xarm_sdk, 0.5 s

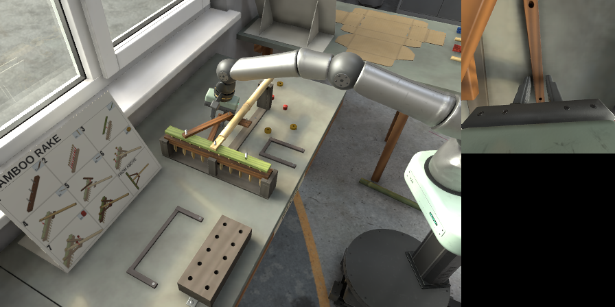R 709 -367 20, 18 -6 -98, 93 -32 19, 28. Camera 743 625 878, -6 -69 -72, -100 8 0
arm.set_servo_cartesian([708.6, -366.8, 19.9, 169.0, 0.1, 70.9])
arm.set_gripper_position(217)

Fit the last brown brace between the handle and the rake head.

arm.set_servo_cartesian([708.4, -367.3, 16.4, 169.0, 0.1, 70.9])
arm.set_gripper_position(0)
